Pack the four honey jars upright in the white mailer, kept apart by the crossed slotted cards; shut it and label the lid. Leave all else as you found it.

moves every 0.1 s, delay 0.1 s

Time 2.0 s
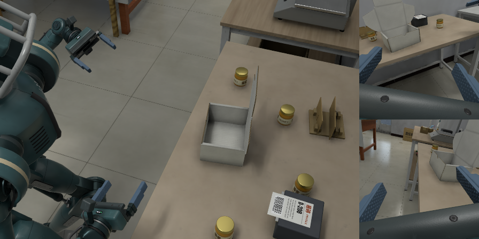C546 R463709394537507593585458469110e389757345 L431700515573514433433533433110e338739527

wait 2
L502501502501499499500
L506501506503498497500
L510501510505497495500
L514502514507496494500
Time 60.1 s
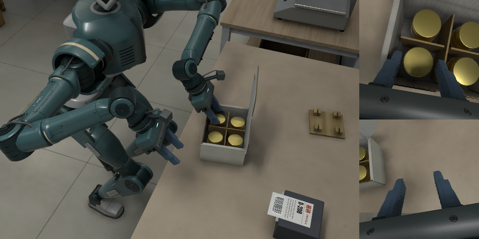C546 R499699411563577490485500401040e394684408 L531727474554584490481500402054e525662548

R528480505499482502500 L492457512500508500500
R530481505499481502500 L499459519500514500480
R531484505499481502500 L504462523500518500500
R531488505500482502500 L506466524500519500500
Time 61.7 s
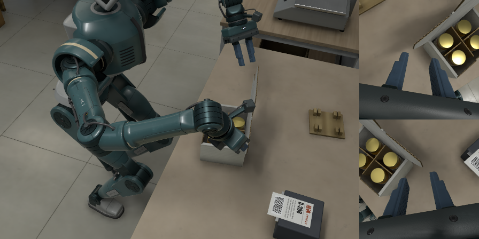C546 R539694418545582536563500422034e447680409 L555694503528582450413500451034e535662604

hold
hold
R504506503 L501507497
R508512506500499500500 L503513493
R512519510 L506520489
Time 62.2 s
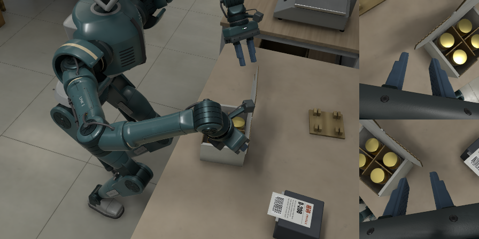C546 R539695418545582536563500422034e447680409 L556695503528582450413500451034e535662604

R513522512500499500500 L507522486500500499500
R513524512 L507524486
R513523510500500500497 L507522486500500500497
R511519508500500500497 L507518489499500500497
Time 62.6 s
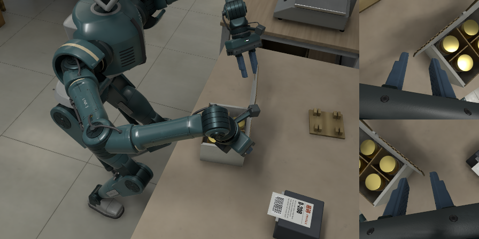C546 R544704422544582537564500423034e450684410 L558704497528582450413501451034e537666599

R508515506 L505514491499499500497
R503508504500502500497 L501508496500498500500e501499495
R498503503500504500500 L498503498500496500497
R493499502500508500497 L494499500500492499500
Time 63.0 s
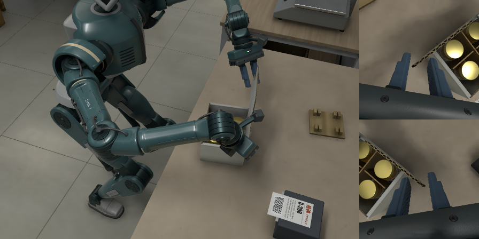C546 R548710425544582537563501423028e452686411 L560710494528582450413500450027e538668596

R491500503499511500500 L490500500500489500497
R489500506500514500497 L486499498500486500500
R486500510500517500500 L482499495499483500497
R485499516501518499497 L479499491499481500500
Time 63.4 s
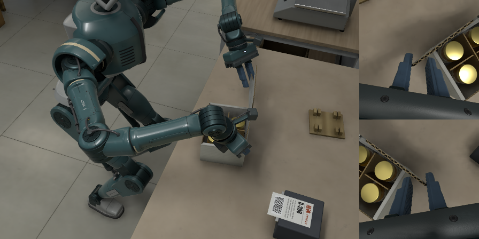C546 R544710426549582529551500414022e445686408 L557710494536582456422500438022e537665594

R487499520501519499500 L478499486499481500497
R490501522500520500497 L481500483500481500500
R492501522500520500500 L484501482500480500497
R496501520500519500497 L488501484500480500500
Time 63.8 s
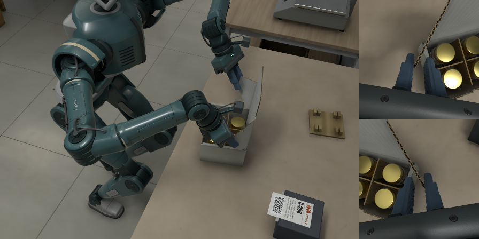C546 R538710434556582512521499402017e438685406 L548709489548582468445500417014e535659578

R499501516501518500500 L492501487500481500497
R501501513500518500497 L495501489500482500500e489492470
R501500510500517500500 L497501491500483500497e489494473
R501500508500516500497 L498500493500484500500
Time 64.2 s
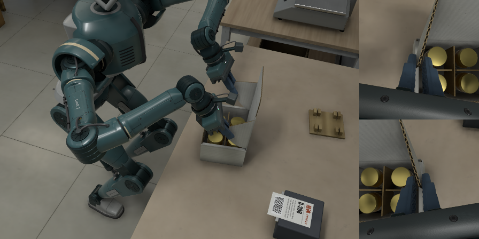C546 R537710439558582499498500400011e441684407 L545710484554582481466500406011e532657568

R502499507500514500500 L499500494500487500497
R501499504500509500497 L499500496500492500500
R500500501 L499501499500497499500
R498502500499500496500 L497503500499500495500
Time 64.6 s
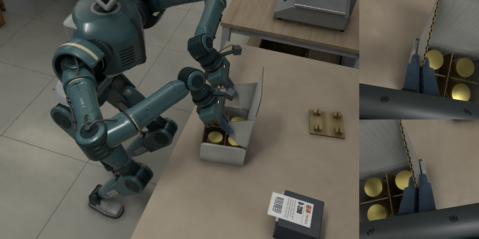C546 R537710442556582488479500402002e445683408 L544710482557582491485500401002e529657560

R496505500498500491500 L495505501498500491500
R494507500497500488500 L494507501497500487500
R494509500496500486500 L493508501497500485500
R494510499496500485500 L493509501497500484500
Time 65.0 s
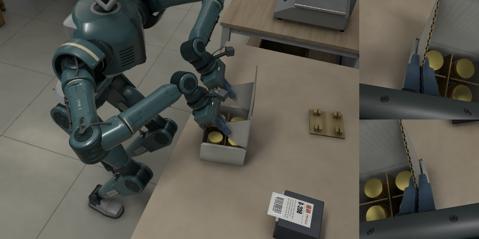C546 R535712443567573487479501402002e438686406 L542712482568573489485499401002e528656557

R494510499496500484500 L493510501497500483500
R495511499496501484500 L494510501497500483500
R495511499496501485500 L494509501497500484500
R496510499497500487500 L495508501497500486500
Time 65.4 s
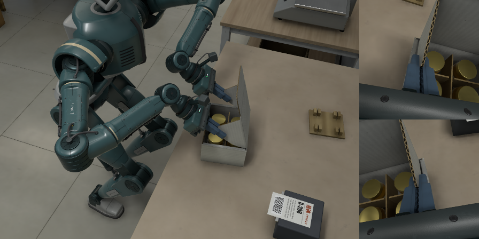C546 R532716443583554484480502402002e428692405 L540716483583554486484499401002e525656551

R497508499497500490500 L496506501498500488500
R499505499498501494500 L498503500499500493500
hold
hold
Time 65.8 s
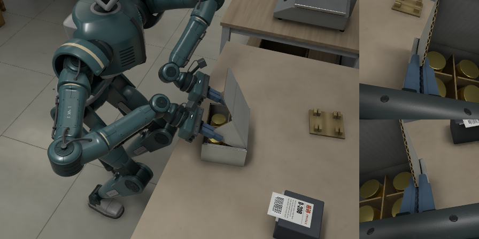C546 R531718444589542483480502402002e425695405 L538719483589543485484498401002e523658547

hold
hold
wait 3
R501501498499500500513
hold
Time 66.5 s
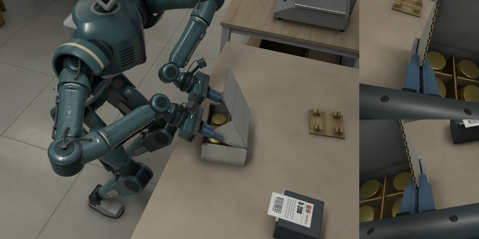C546 R531718444589543483480502402002e425695405 L538719483589543485484498401002e523658547

hold
R500501500500501500500
R495498501
R488494503
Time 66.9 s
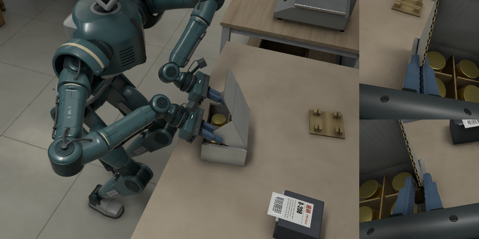C546 R531719443589543482480502402015e425695405 L538719483589544485484498401002e523658547

R481486504500499500500e483490498
R476476505500498501500e480483499
R478464505500496503500
R486453504500493505500
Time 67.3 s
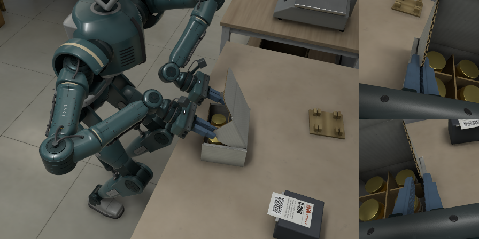C546 R524713445589543483481502402015e419691404 L538719483589544485484498401002e523658547

R493446503500492506500
R495444504500491506500
R496446505500490506497
R498447506500489507500
